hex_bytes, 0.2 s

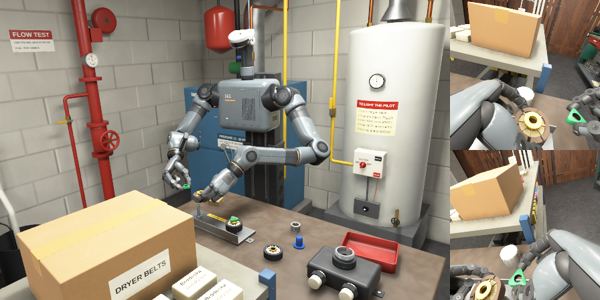R -177 464 1108, 57 66 -49, -74 16 -65, 11, tips 17 25 123, 25 61 124, 6 45 63, -14 43 56. L -101 491 1070, -67 70 25, 27 -9 96, 33, tips 18 -12 123, 26 -78 125, 6 -45 63, -14 -43 56. Camera 1443, -1 28 96, 100 5 0

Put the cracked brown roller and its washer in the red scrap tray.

65389A814820890804FFF80080080080D81880A80080080080080080071D7A060C895813772D0B7F48148008007E9800800800800800800800
